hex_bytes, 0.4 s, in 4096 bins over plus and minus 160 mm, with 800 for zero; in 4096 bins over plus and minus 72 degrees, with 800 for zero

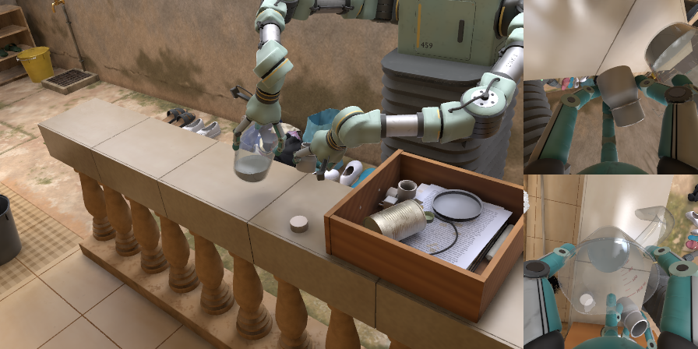R -90 645 1159, -28 93 24, 85 12 51, 109, tips 0 -63 147, 51 31 147, -55 33 147. L 54 710 1138, -38 69 61, -92 -22 -32, 41, tips 0 46 147, 14 -16 150, -13 -13 150. Camera 842, -7 55 84, 99 12 0

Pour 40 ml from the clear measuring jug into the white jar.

7C283A78789D81554B56D80080080080080080080080080080581F7EE7F97B664CD13800800800800800800800800800
